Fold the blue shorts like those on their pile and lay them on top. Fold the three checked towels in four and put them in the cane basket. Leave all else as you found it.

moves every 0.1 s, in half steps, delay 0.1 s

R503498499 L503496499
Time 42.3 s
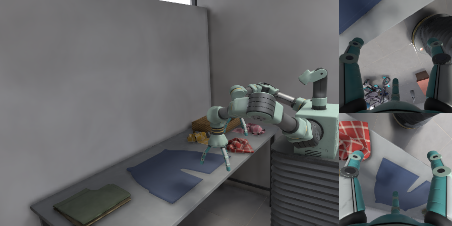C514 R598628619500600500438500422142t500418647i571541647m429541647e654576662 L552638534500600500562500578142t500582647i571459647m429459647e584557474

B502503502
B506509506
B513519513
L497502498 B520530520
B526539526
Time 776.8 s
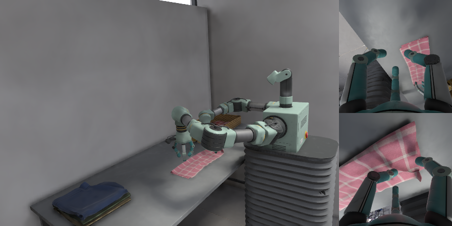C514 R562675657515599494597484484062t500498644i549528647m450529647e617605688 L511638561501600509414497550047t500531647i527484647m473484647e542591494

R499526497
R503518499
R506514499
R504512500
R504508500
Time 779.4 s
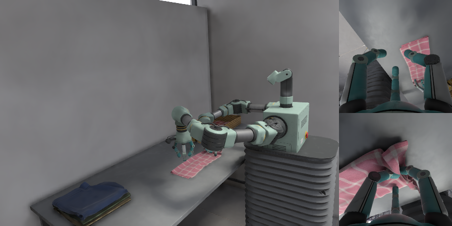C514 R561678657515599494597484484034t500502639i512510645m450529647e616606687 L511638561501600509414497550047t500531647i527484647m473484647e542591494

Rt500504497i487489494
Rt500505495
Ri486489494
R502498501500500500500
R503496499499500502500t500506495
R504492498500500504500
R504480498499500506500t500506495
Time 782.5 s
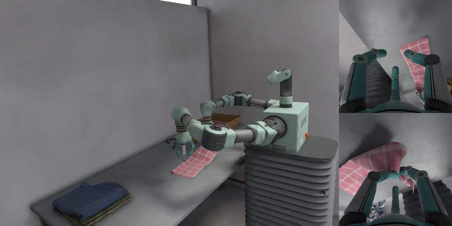C514 R558655653504600497598496483033t500501638i511509646m450529647e619591687 L511638561501600509414497550047t500531647i527484647m473484647e542591494

R502466497
R502462497501502503500t500504498
R502458497502502504500
R504454498t500504499
R505452496502502504500t500504498
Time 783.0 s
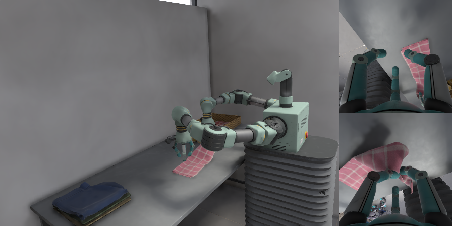C514 R558648652502600498598498482033t500501639i511510647m450529647e619586687 L511638561501600509414497550047t500531647i527484647m473484647e542591494

R505448496502502504500t500505495
R505444496502502504500
R505440496502502504500t500506495
R507436497502504504500t500506495
R507434497502504504500
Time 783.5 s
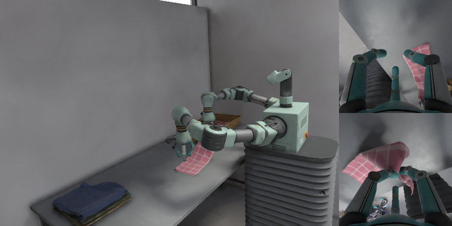C514 R558638651499600500598500481033t500501638i511509646m450529647e621579685 L511638561501600509414497550047t500531647i527484647m473484647e542591494

R507432497502504504500
R507432497501504506500
R509432496501508506500t500506496
R511430497501514506500
R517430499501518506500
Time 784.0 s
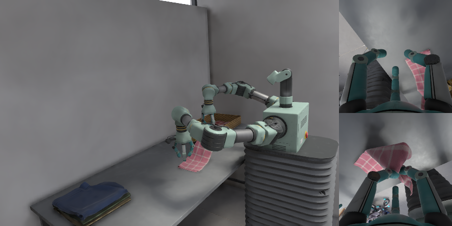C514 R559625651496600501597504477033t500501638i511509646m450529647e624571684 L511638561501600509414497550047t500531647i527484647m473484647e542591494

R519428500500520504500t500505497
R522426502499520506500
R524426503499522506500
R526428504499522506500t500504498
R526430504500522504500
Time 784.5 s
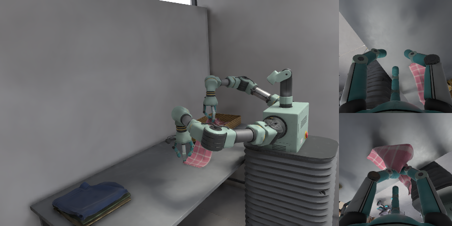C514 R562611651492600502593508463033t500502638i511509647m450529647e629562683 L511638561501600509414497550047t500531647i527484647m473484647e542591494

R527432505500520504500
R527434505500520504500t500506495e521472497
R527440505500520504500
R526444507500520504500
R524448508500522504500
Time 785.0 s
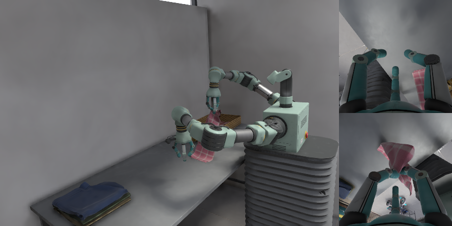C514 R567598652489599502586510450033t500501638i511509647m450529647e634556683 L511638561501600509414497550047t500531647i527484647m473484647e542591494

R524452508500522504500
R522456507497524505500
R521458508497524505500
R520460510495524504500t500505496
R521460511496524502500
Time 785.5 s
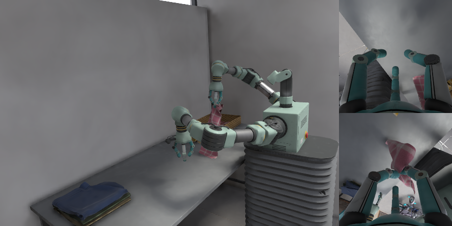C514 R570589654487599503577512437033t500502638i511509647m450529647e639552683 L511638561501600509414497550047t500531647i527484647m473484647e542591494

R521462511496524502500
R522464509498524503500
R521466511498524503500t500505497
R521466511498524503500
R521468511498524503500t500504498
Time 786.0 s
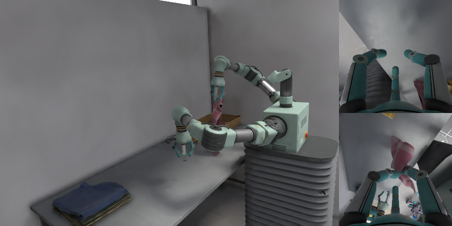C514 R574582656485599503565512425033t500502638i511509647m450529647e643548683 L511638561501600509414497550047t500531647i527484647m473484647e542591494

R521468511497524505500
R521470511497524505500
R522470514495524504500t500505495
R522472514496524502500t500506495
R522474514496524502500t500506495
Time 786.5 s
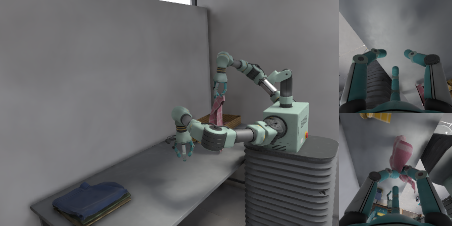C514 R577576658483598504551512415033t500501638i511509647m450529647e647546683 L511638561501600509414497550047t500531647i527484647m473484647e542591494

R520476513498524503500
R521478511498524503500
R520478513498524503500
R520480513496524502500
R522482514496524502500t500505496
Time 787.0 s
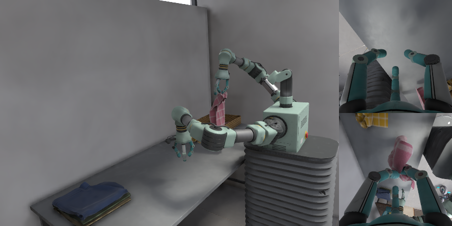C514 R581572661482598505536511407033t500502638i511509647m450529647e651544683 L511638561501600509414497550047t500531647i527484647m473484647e542591494

R522484514496524502500
R522484514496524502500
R520484513496524502500t500505497
R520482513496524502500
R519484514496524502500
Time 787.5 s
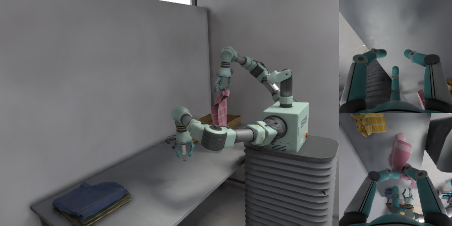C514 R584569663481598505520509402033t500502638i511509647m450529647e654543684 L511638561501600509414497550047t500531647i527484647m473484647e542591494

R519484514496522502500t500504498
R519488514496522502500
R519488512496520502500
R519490512499520502500
R517490511499518502500t500505495
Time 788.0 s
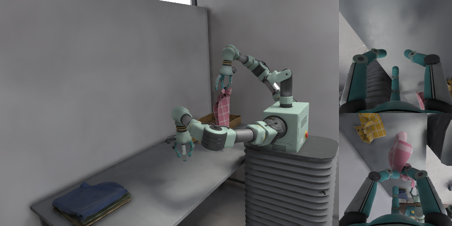C514 R587566666480598505504506400033t500502638i511509647m450529647e657542685 L511638561501600509414497550047t500531647i527484647m473484647e542591494

R517492511499518502500
R515492510497516501500
R514494508497514501500
R512494507497512501500
R512496507499512502500
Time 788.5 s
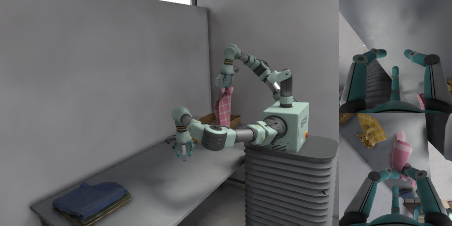C514 R590565668480598506493505400033t500502637i511509646m450529647e660542686 L511638561501600509414497550047t500531647i527484647m473484647e542591494

R510496506499510502500
R510496506499508502500
R508496505499506502500
R508496505499506502500
Rt500505497
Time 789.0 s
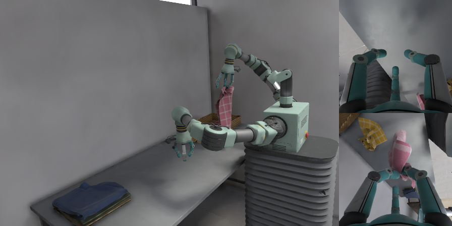C514 R591565669480598507486504401033t500502637i511509646m450529647e661542687 L511638561501600509414497550047t500531647i527484647m473484647e542591494

hold
hold
Rt500504498
hold
hold
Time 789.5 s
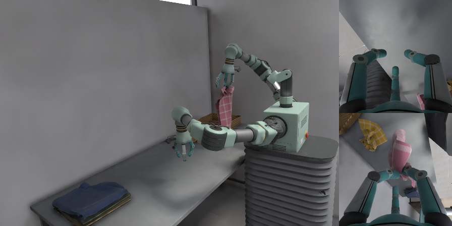C514 R591565670480598507485504401034t500502637i511509647m450529647e661542687 L511638561501600509414497550047t500531647i527484647m473484647e542591494

Rt500503499
Rt500504498
Rt500505496
Rt500505495
hold
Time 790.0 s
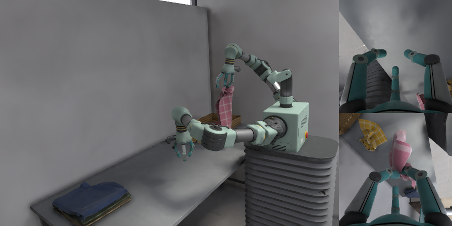C514 R591565670480598507485504401033t500502637i511509647m450529647e661542687 L511638561501600509414497550047t500531647i527484647m473484647e542591494

hold
hold
hold
hold
hold
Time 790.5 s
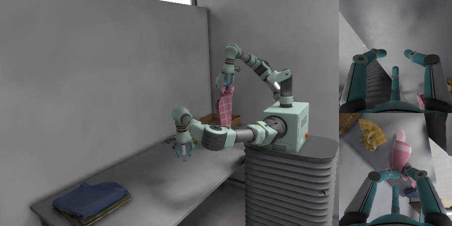C514 R591565670480598507485504401033t500502637i511509646m450529647e661542687 L511638561501600509414497550047t500531647i527484647m473484647e542591494

hold
hold
Rt500505497
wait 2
Rt500504498
hold
R503498499500498500500
R500498496500496500500t500503499
R498498492500492500500t500504498
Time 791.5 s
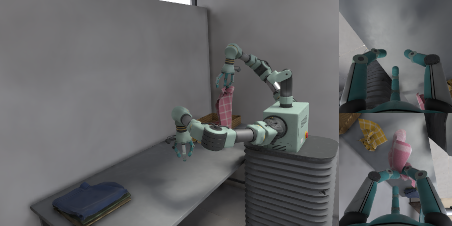C514 R591565669480598507486504401033t500502638i511509647m450529647e661542687 L511638561501600509414497550047t500531647i527484647m473484647e542591494

R494498487500490500500t500505496
R492498483503486499500t500505495
R488498481503482499500
R488500478504478500500
R485500474503476499500
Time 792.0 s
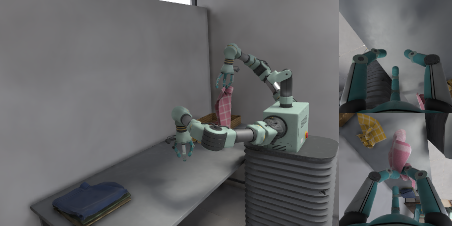C514 R589565666480598506496505400033t500502637i511509647m450529647e659541685 L511638561501600509414497550047t500531647i527484647m473484647e542591494

R483500471504472500500
R481498467504470500500
R478498463504466500500
R477500462504464500500
R477500462504464500500
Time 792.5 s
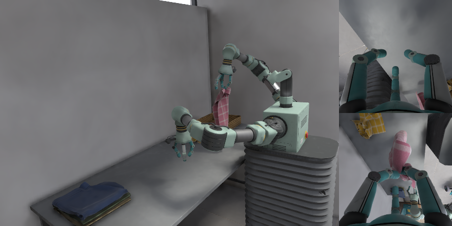C514 R584565659479598505517508402033t500502637i511509647m450529647e654541682 L511638561501600509414497550047t500531647i527484647m473484647e542591494

R477500462504464500500t500505497
R477500462504464500500
R477500462504464500500
R477502462504464500500t500504497
R477502462504464500500t500504498
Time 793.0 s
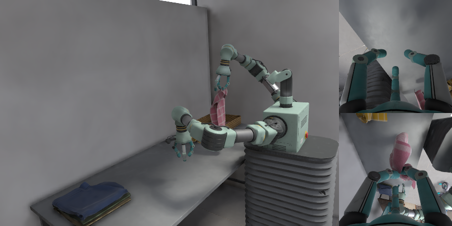C514 R579566652478598502541511409033t500502637i511509647m450529647e648540678 L511638561501600509414497550047t500531647i527484647m473484647e542591494

R478502463504464500500
R479500461504464500500t500503499
R478500463504464500500t500504498
R477500462504464500500t500505496
R477500462504464500500t500505495
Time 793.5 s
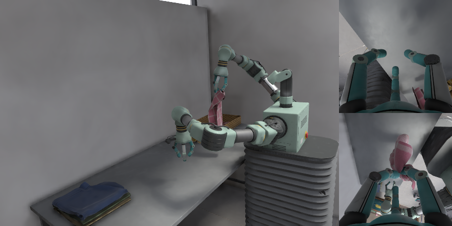C514 R574566644478598500562514423034t500502638i511510647m450529647e643540673 L511638561501600509414497550047t500531647i527484647m473484647e542591494

R477500462503464502500
R478500463505464503500
R478502463504464505500
R478502463504464505500
R478502463504464505500
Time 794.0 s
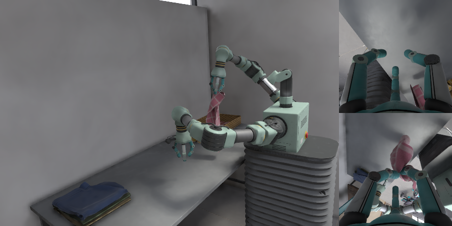C514 R568567636477597497579517442033t500502637i511510646m450529647e637541668 L511638561501600509414497550047t500531647i527484647m473484647e542591494

R478502463504464505500
R478502463504464505500
R478502463502464504500
R478502463503464502500t500505497
R478502463505464503500
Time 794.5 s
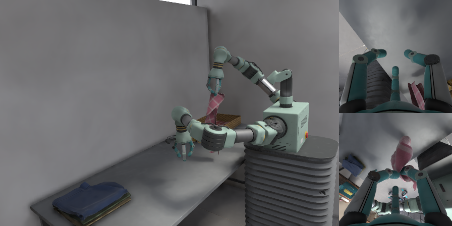C514 R563568628476597494591520464033t500502637i511510646m450529647e633542663 L511638561501600509414497550047t500531647i527484647m473484647e542591494

R478502463504464505500
R478502463504466505500t500504498
R480502464504466505500
R482502465504466505500
R482502468502468504500t500503499
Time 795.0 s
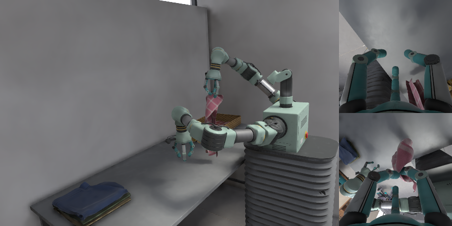C514 R558569621475596491596524487034t500502637i511510647m450529647e628543658 L511638561501600509414497550047t500531647i527484647m473484647e542591494

R483502471502472504500t500504498
R485502474503474502500t500505496
R489502476503478502500t500505495
R491500480503480502500
R493500484501484503500
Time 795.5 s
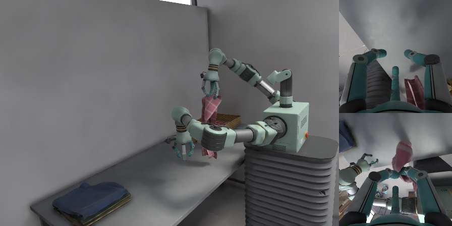C514 R554570615476596488597525505033t500502637i510510647m450529647e625544653 L511638561501600509414497550047t500531647i527484647m473484647e542591494

R496500488501488503500
R498500492500492500500
R500498496500496500500
hold
hold
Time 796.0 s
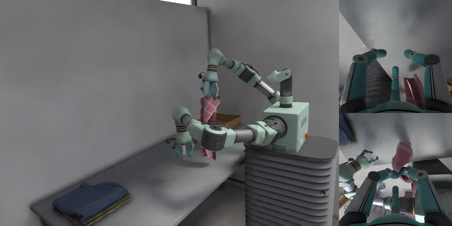C514 R553570614476596487596525511033t500502637i510510646m450529647e623544651 L511638561501600509414497550047t500531647i527484647m473484647e542591494

hold
Rt500505497
hold
R506498501
Rt500504498
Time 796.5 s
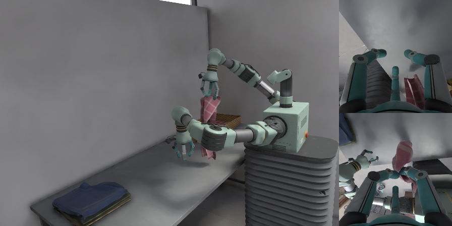C514 R553570614476596487596526511033t500502637i510510647m450529647e623544651 L511638561501600509414497550047t500531647i527484647m473484647e542591494

hold
hold
Rt500503499
Rt500504498
Rt500505496
Rt500505495
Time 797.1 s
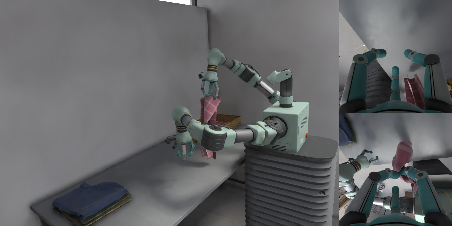C514 R553570614476596487596526511034t500502638i511510647m450529647e624544651 L511638561501600509414497550047t500531647i527484647m473484647e542591494

hold
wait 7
Rt500505497
hold
R504500500500498500500
R504504500502496501500t500504498
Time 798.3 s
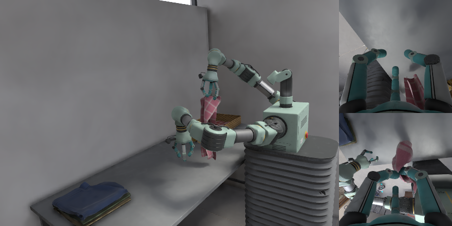C514 R553570614476596487596526511033t500502637i510510647m450529647e624544651 L511638561501600509414497550047t500531647i527484647m473484647e542591494

R504508500
R506510501502494501500
R505512503502494501500t500503499
R505514503502492501500t500504498
R505516503502490501500t500505496
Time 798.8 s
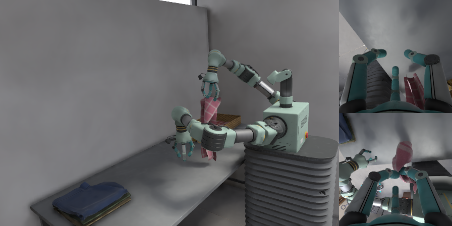C514 R553572614476596487595526516033t500502638i511510647m450529647e623545653 L511638561501600509414497550047t500531647i527484647m473484647e542591494

R507516504502490501500t500505495
R508518505502488501500e492520521
R510520506501488503500
R509522508501486503500
R511522509502486501500
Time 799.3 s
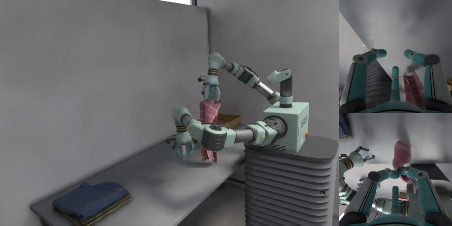C514 R554577615476596486593527523033t500502637i510510646m450529647e623548658 L511638561501600509414497550047t500531647i527484647m473484647e542591494

R511522512502486501500
R515522514502486501500
R517522518501488503500
R523522524499492502500
R529522532497494501500t500505497
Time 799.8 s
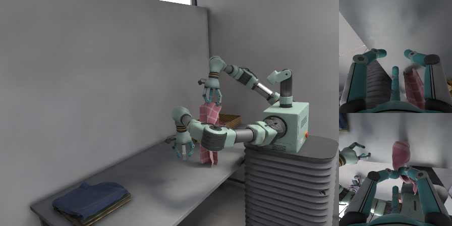C514 R556581618476596485591527532033t500502637i510510646m450529647e624551665 L511638561501600509414497550047t500531647i527484647m473484647e542591494

R534520540496496500500
R540520546494496501500
R543518548t500505498
R543520548496496502500t500504498
R541520547496498500500
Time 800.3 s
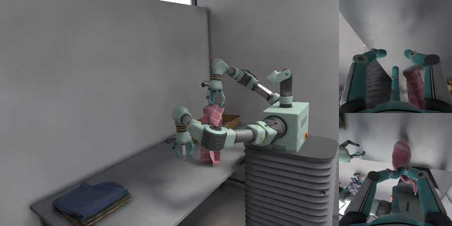C514 R563586626476595482590529533034t500502637i510510647m450529647e629556678 L511638561501600509414497550047t500531647i527484647m473484647e542591494

R538522545t500503499
R536522544494502499500t500504498
R537524542496504500500t500505496
R537524542494504499500t500505495
R537526542496504500500
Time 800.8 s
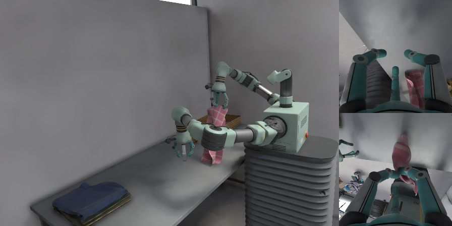C514 R570591635476595479590530531033t500502637i510510647m450529647e636561688 L511638561501600509414497550047t500531647i527484647m473484647e542591494

R536526541494504499500
R534526540494506499500
R534526540494506499500
R534526540496506500500
R536528541496504500500
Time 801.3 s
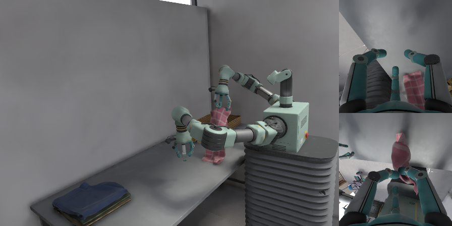C514 R576597643476594476591530527033t500502637i510510646m450529647e643567697 L511638561501600509414497550047t500531647i527484647m473484647e542591494

R534528540496504500500
R534530540494506499500
R533530537494508499500t500505497
R535530538494508499500
R533530537494508499500
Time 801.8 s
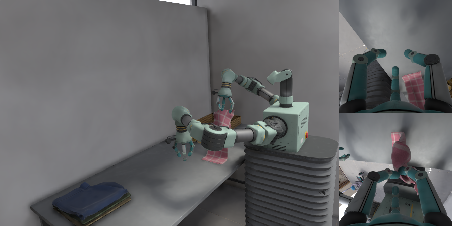C514 R583603651475593473593531522033t500502637i510510646m450529647e651574705 L511638561501600509414497550047t500531647i527484647m473484647e542591494

R532528536494508499500t500504498
R524522527
hold
Rt500503499
Rt500504498
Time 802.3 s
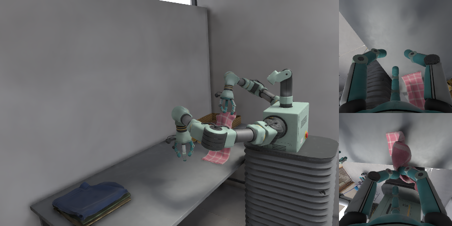C514 R587607656475593472594531518033t500502638i511510647m450529647e656578709 L511638561501600509414497550047t500531647i527484647m473484647e542591494

Rt500505496
Rt500505495
hold
hold
R513508513497502501500
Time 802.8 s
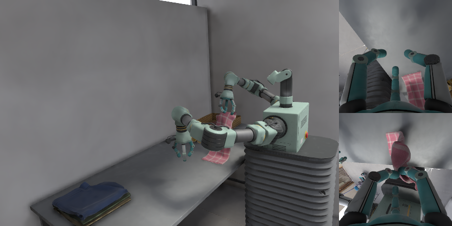C514 R586607656475593472594531518033t500501637i510510646m450529647e656578709 L511638561501600509414497550047t500531647i527484647m473484647e542591494

R521520523496506500500
R531530534493508500500
R533532537493508500500
R533534537494508499500
R532534536494508499500
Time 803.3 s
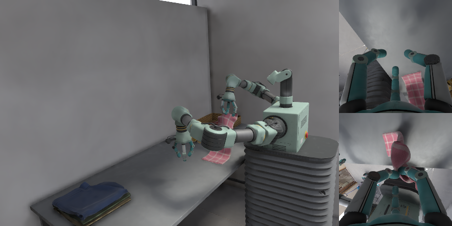C514 R591613662474591469594531512033t500502637i510510646m450529647e663584713 L511638561501600509414497550047t500531647i527484647m473484647e542591494

R530536535492508497500t500505497
R530536535492508497500
R530536535494508499500
R533536535497508498500t500505498
R531536534497508498500t500504498
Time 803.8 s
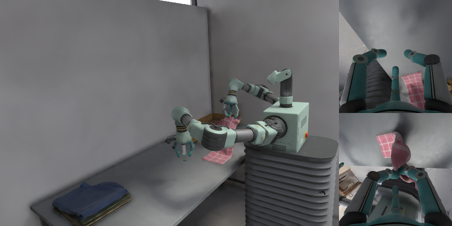C514 R597620669473590467595530506033t500502637i511510647m450529647e673590716 L511638561501600509414497550047t500531647i527484647m473484647e542592494

R531536534497508498500
R528538534496508500500t500503499
R528540534496508500500t500504498
R526540533496508500500t500505496
R528540531496508500500t500505495
